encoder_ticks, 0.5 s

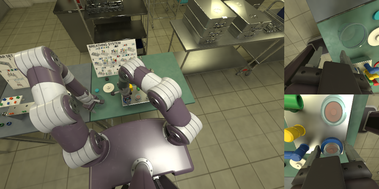R joints -32 52 32 76 0 20 110, 413 35 71, 1 1 -100, -98 -20 -1, 78. L joints 13 37 21 119 3 3 43, 354 259 142, 1 0 -100, 87 -50 1, 60. Torso joints 852. Base. Camera 6 -11 889, 46 -9 -88, -20 -98 0
1681,2635,2414,2910,2051,2271,3302,78,2201,2474,2286,3398,2084,2078,2543,60,852,0,0,2048

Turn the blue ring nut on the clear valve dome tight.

1680,2636,2415,2906,2048,2277,2579,78,2201,2474,2286,3398,2084,2077,2543,60,852,0,0,2048
